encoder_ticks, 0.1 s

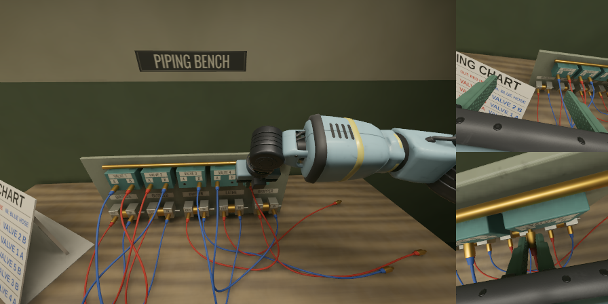R joints 125 26 -99 103 75 -77 78, 546 -75 1072, 47 3 -88, 5 -100 -1, 15. L joints 81 129 -45 124 121 -41 -5, 359 515 1252, 83 -9 -55, -11 -99 0, 110. Torso joints 462. Base. Camera 168 0 1405, 87 0 -49, 0 -100 0
3465,2344,921,3226,2904,1172,2931,15,2968,3520,1534,3453,3423,1584,1992,110,462,0,0,2048

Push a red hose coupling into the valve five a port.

3468,2336,908,3200,2903,1191,2919,0,2961,3515,1537,3450,3420,1586,1995,110,462,0,0,2048
